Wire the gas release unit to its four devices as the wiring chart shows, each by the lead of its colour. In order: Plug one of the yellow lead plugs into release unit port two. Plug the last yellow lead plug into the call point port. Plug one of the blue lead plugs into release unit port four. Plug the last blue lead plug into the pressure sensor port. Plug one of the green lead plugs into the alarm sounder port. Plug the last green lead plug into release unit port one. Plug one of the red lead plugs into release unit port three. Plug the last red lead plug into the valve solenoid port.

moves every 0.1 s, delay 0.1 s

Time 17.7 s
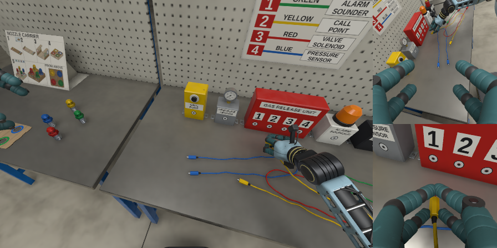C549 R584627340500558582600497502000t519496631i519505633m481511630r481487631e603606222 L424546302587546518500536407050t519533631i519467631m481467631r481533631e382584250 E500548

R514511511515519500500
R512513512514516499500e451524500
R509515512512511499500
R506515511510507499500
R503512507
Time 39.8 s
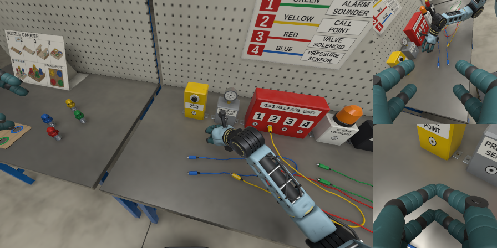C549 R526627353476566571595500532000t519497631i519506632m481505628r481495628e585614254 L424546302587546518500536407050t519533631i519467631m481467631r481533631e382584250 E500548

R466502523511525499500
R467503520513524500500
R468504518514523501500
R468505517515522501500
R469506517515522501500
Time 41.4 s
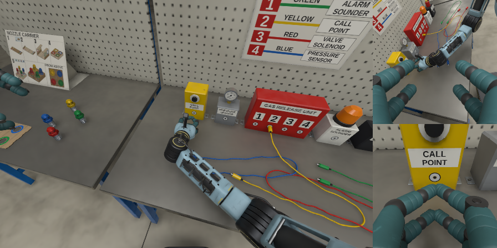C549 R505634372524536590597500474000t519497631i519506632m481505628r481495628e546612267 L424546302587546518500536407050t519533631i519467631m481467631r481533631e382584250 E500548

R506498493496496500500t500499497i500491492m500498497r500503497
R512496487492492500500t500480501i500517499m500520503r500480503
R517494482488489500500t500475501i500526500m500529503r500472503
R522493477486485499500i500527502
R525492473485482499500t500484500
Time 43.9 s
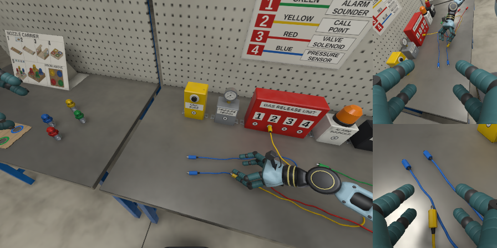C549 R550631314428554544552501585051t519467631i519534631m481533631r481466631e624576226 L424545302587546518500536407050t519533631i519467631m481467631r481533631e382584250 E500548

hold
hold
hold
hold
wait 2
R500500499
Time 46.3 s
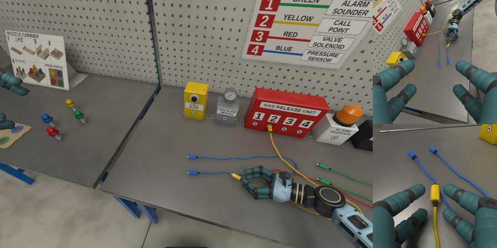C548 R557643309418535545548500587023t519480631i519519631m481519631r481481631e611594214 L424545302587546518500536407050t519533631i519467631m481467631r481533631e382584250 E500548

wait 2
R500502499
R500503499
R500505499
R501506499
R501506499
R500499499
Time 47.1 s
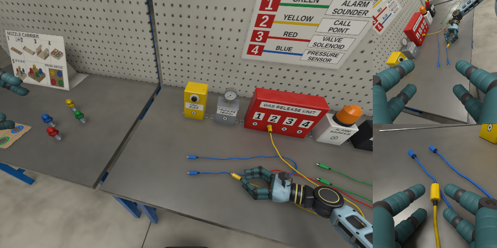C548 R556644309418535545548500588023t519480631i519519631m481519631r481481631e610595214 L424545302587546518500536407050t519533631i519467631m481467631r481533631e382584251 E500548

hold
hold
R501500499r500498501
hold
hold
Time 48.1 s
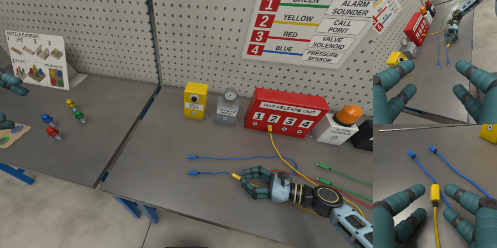C548 R556643309418536545548500587023t519480631i519519631m481519631r481480632e610595214 L424545302587546518500536407050t519533631i519467631m481467631r481533631e382584250 E500548

R486499507500501500500r500500499
R490499505
R493500503
hold
hold
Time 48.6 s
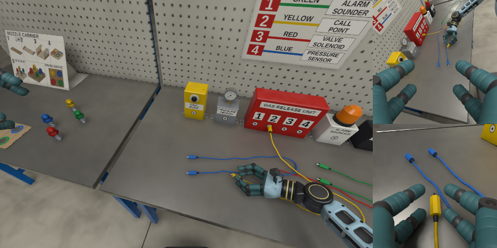C549 R551643312419536546549500587023t519480631i519519631m481519631r481480631e610597217 L424545302587546518500536407050t519533631i519467631m481467631r481533631e382584250 E500548

hold
hold
R500499499500497500500t500506499i500495500m500496500r500504500
R500499500500496499500
R500499500500496499500t500506500i500495500m500496500
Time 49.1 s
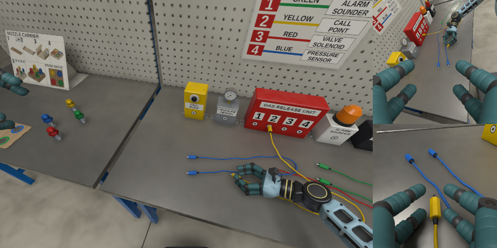C548 R550643312418536545548500588019t519483631i519518631m481518631r481481631e610597217 L424545302587546518500536407050t519533631i519467631m481467631r481533631e382584250 E500548

Rt500504500i500495500m500496500r500504500
Rt500504500i500495500m500496500r500504500
Rt500505500i500495500m500496500
Rt500505500i500495500m500501500r500499500
Rt500504500i500495500m500501500r500499500
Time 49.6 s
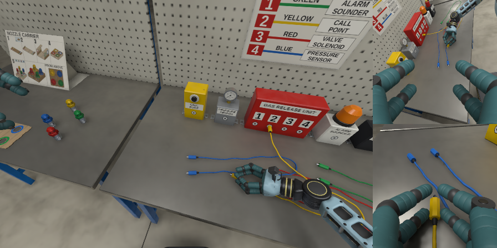C548 R550643313417536543546500589004t519490631i519511631m481514631r481485631e611597219 L424545302587546518500536407050t519533631i519467631m481467631r481533631e382584250 E500548

Rt500505500i500495500
Rt500501499i500497499m500496499r500503499
Rt500508496i500487493m500484494r500515494
Rt500505500i500494500m500495500r500505500
Rt500504500m500501500r500499500
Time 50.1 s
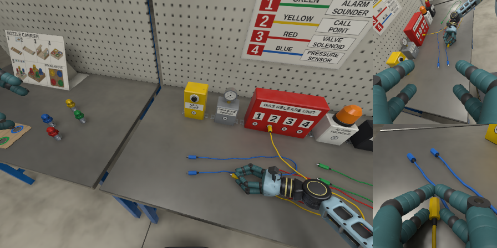C549 R550643313417536543546500589000t519494631i519506631m481513631r481486631e611597219 L424545302587546518500536407050t519533631i519467631m481467631r481533631e382584250 E500548

Ri500496500
Rt500504498i500493497m500494498r500505498
Rt500512494i500481489m500481492r500518493
Rt500520488i500470480m500470484r500530485
Rt500523485i500466475m500466479r500534480
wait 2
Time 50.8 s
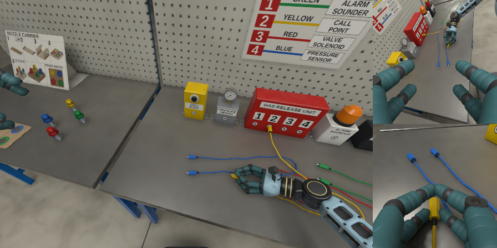C548 R550643313417536543546500589000t519496630i519506632m481512631r481487631e611597219 L424545302587546518500536407050t519533631i519467631m481467631r481533631e382584250 E500548

R500498499499500499500
R500495499498501497500
R500488500496502493500
R499480501494503489500
R496473503491505485500
R492468505489507483500e542425544
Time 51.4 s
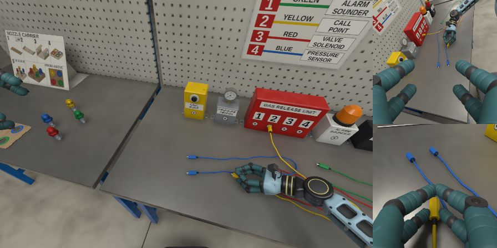C548 R550641313420543542547500588000t519496630i519506632m481512631r481487631e615592220 L424545302587546518500536407050t519533631i519467631m481467631r481533631e382584250 E500548

R486468510489510484500e532434549
R479472517490514487500e511478538
R475478527492519490500e488530524
R472483535494524492500
R469487541496526494500
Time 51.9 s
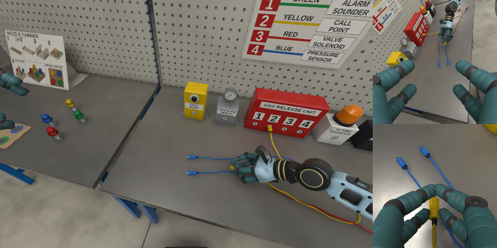C549 R544630319439566545561502579000t519496630i519506632m481512631r481487631e622582235 L424545302587546518500536407050t519533631i519467631m481467631r481533631e382584250 E500548

R467489544497527496500
R466491544498527497500
R465492543500527498500
R465494540502527498500
R466496538504527499500
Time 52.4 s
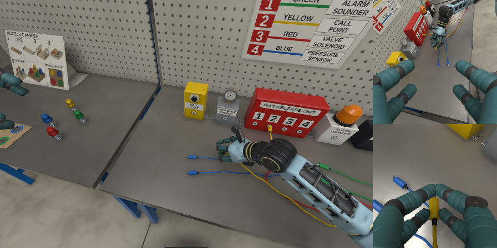C549 R532627336462570560585501553000t519496630i519506632m481512631r481487631e600607249 L424545302587546518500536407050t519533631i519467631m481467631r481533631e382584250 E500548

R467499536506526500500
R468501534508525500500
R469503532510525501500e442516519
R470505530511524501500
R471506528512523501500
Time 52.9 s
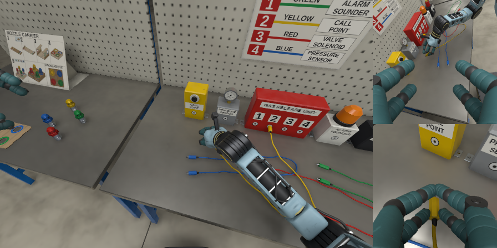C549 R520627352486564575598497521000t519496630i519506632m481512631r481487631e577615259 L424545302587546518500536407050t519533631i519467631m481467631r481533631e382584250 E500548

R472506527513522501500
R473507527514522501500
R473508527514522501500
R475510526514520501500
R478512525513517501500
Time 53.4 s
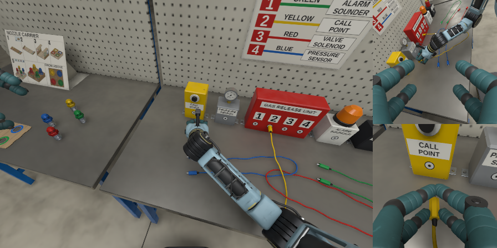C549 R511628363508551586600498492000t519496630i519506632m481512631r481487631e560616263 L424545302587546518500536407050t519533631i519467631m481467631r481533631e382583250 E500548

R484514522512513500500
R491516517510508499500
R496514511507504499500
R499511505
hold
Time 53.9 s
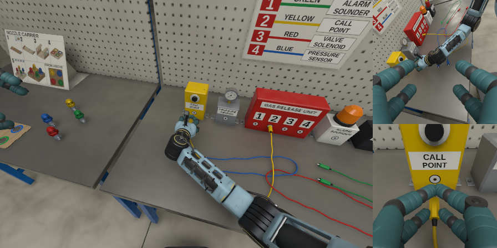C549 R505633372524536590597500475000t519496630i519506632m481512631r481487631e547612269 L424545302587546518500536407050t519533631i519467631m481467631r481533631e382583250 E500548

R501503499
hold
hold
hold
hold
hold
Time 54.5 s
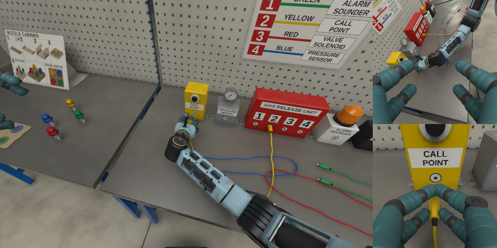C549 R505634373523536590597500475000t519496630i519506632m481512631r481487631e547612269 L424545302587546518500536407050t519533631i519467631m481467631r481533631e382584250 E500548

R502500500
hold
hold
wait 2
R503499505498501501500
R506499515495502501500
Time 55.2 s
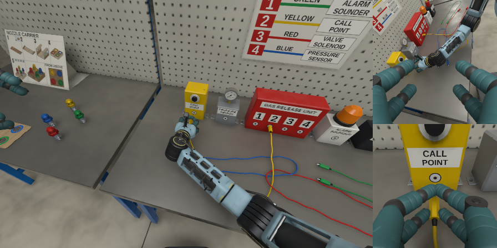C549 R505634373524536590597500475000t519496630i519506632m481512631r481487631e547612269 L424545302587546518500536407050t519533631i519467631m481467631r481533631e382584250 E500548

R508499525493502502500
R509499529493502502500
R508499527
R507499522
R506500517
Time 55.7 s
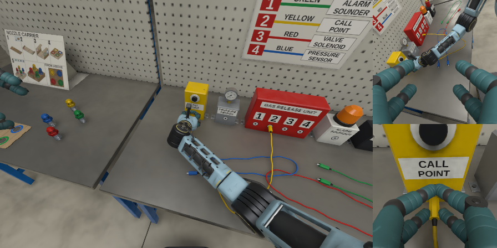C549 R508634383525543587596500472000t519496630i519506632m481512631r481487631e543605276 L424545302587546518500536407050t519533631i519467631m481467631r481533631e382583250 E500548

R505500514
R505499514
hold
R504500508502500500500
R504501507505500499500
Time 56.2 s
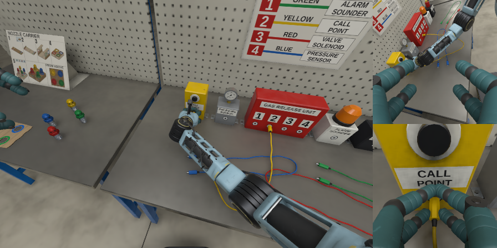C548 R509634388525544586596500472000t519496630i519505632m481511631r481487630e542603280 L424545302587546518500536407050t519533631i519467631m481467631r481533631e382584252 E500548

R504501507507500498500
R504501508509500498500
R504500508508500498500
hold
hold
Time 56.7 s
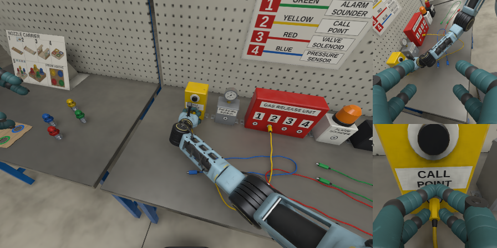C548 R509634388526536589596500472000t519496630i519505632m481512631r481487630e542603280 L424545302587546518500537407050t519533631i519467631m481467631r481533631e382584252 E500548

hold
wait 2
R501501498
R501501496
R501501496
hold
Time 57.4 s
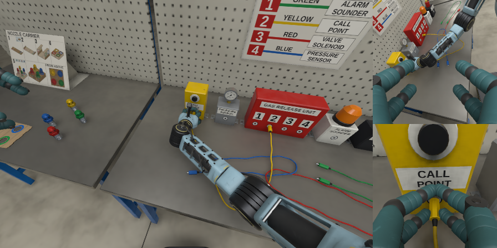C548 R509634387526535590596500472000t519496630i519505632m481512631r481487630e542604278 L424545302587546518500536407050t519533631i519467631m481467631r481533631e382583251 E500548

hold
hold
hold
hold
Rt500518489i500471480m500471483r500528484
Rt500500497i500492493m500490494r500510494
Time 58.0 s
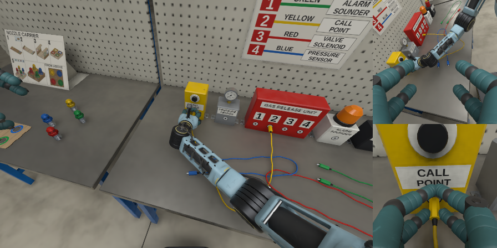C549 R509634386526534590596500472000t519496630i519505632m481512631r481487630e543604277 L424545302587546518500536407050t519533631i519467631m481467631r481533631e382584250 E500548

Rt500482500i500518499m500513500r500488500
R500497497500499500500t500471501i500526500m500522501r500480501
R500492494499498500500i500527501m500524500r500477501
R499485491497495500500m500516500r500485500
R499478486493491501500m500506500r500494500
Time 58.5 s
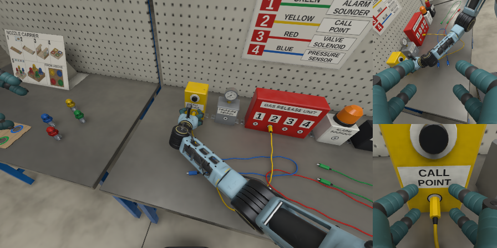C549 R509633384524535590597500474046t519468631i519530631m481533631r481467631e544606276 L424545301587546518500536407050t519533631i519467631m481467631r481533631e382584250 E500548

R499473481490487501500
R500475477488483500500
R500480476488480499500e529512490
R502488476488478498500
R502493476488476498500
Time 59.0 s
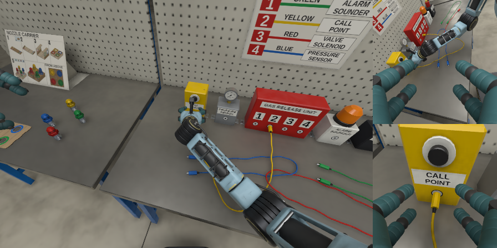C549 R508625377505549587600497496051t519466631i519533631m481534631r481466631e554611271 L424545302587546518500536407050t519533631i519467631m481467631r481533631e382584250 E500548

R502497477488476498500
R502499477488476498500
R502500477489475498500
R503500477490475498500
R503501476492474499500e535495500
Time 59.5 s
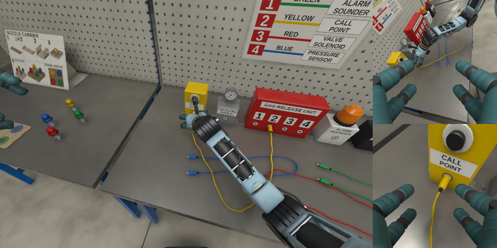C549 R508625368483561577597496525051t519466631i519533631m481534631r481466631e563613269 L424545302587546518500536407050t519533631i519467631m481467631r481533631e382583250 E500548

R503502476494474499500
R504503476495474500500
R504503476496473501500
R504504475497473502500
R504504475498473503500
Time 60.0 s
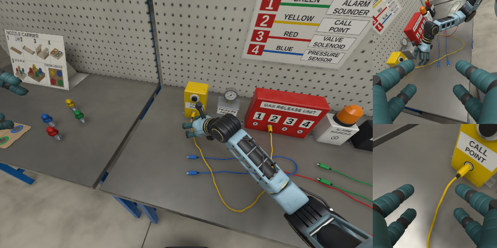C549 R508626359459566562582498557051t519466631i519533631m481534631r481466631e576611268 L424545302587546518500536407050t519533631i519467631m481467631r481533631e382584250 E500548

R505504475499473504500
R505504476500474504500
R505504476501474505500
R504505477501474505500
R504505477502474506500
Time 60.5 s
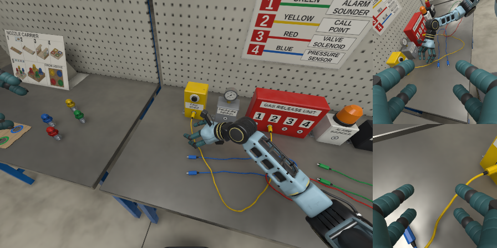C549 R508628349437564543557501582051t519466631i519533631m481534631r481466631e588608265 L424545302587546518500536407050t519533631i519467631m481467631r481533631e382584250 E500548

R504506477502474506500
R505506477502474506500
R504506477503474506500
R504505479503476506500
R503504481503479506500
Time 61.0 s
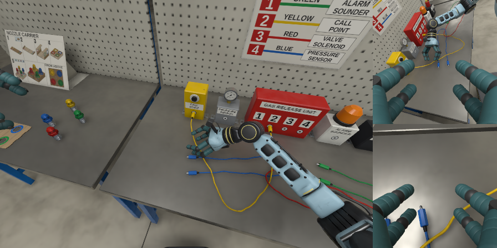C549 R509630339420557518522501598051t519466631i519533631m481534631r481466631e593606264 L424545302587546518500536407050t519533631i519467631m481467631r481533631e382584250 E500548

R503503485502484505500
R502503489501488504500
hold
hold
hold
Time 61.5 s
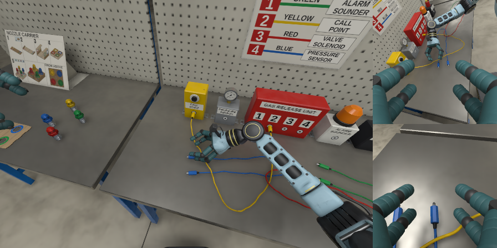C549 R509631334415553506507499600051t519466631i519533631m481534631r481466631e592606264 L424545302587546518500536407050t519533631i519467631m481467631r481533631e382584250 E500548

hold
hold
R501509499500499506500t500505500i500495500m500495500r500505500
R502520499500498511500
R502529499501497515500t500505500i500495500m500495500r500505500
R502531499501498516500t500505500i500495500m500495500r500505500
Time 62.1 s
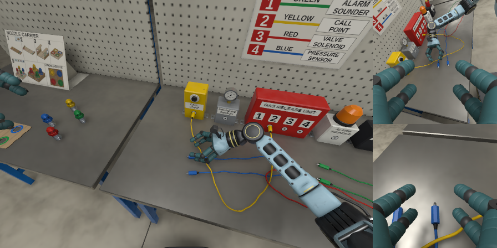C549 R509634334413549504505500600045t519470631i519531631m481531631r481469631e591607263 L424545302587546518500536407050t519533631i519467631m481467631r481533631e382584250 E500548

R501526499t500505500i500495500m500494500r500505500
R501519499500499506500t500505500i500495500m500494500r500505500
Rt500506500i500495500m500494500r500505500
Rt500505500i500495500m500494500r500505500
Rt500505500i500495500m500494500r500505500
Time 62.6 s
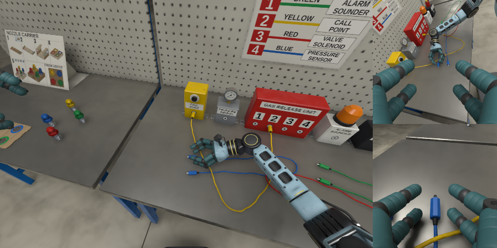C549 R510643334407536502502500600030t519478631i519524631m481523631r481476631e586611262 L424545302587546518500536407050t519533631i519467631m481467631r481533631e382584250 E500548

Rt500506500i500495500m500494500r500505500
Rt500505500i500495500m500494500r500505500
Rt500506500i500495500m500494500r500505500
Rt500506500i500495500m500494500r500505500
Rt500506500i500495500m500494500r500505500
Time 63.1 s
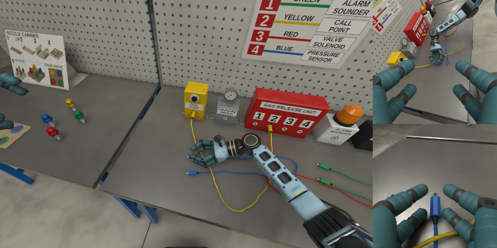C549 R510643334407536502502500600016t519485631i519517631m481517632r481482631e586611262 L424545302587546518500536407050t519533631i519467631m481467631r481533631e382584250 E500548

Rt500506500i500495500m500493499r500505500
Rt500506500i500495500m500498499r500501500
Rt500506500i500495500
Rt500506500i500495500r500500499
Rt500506499i500495500
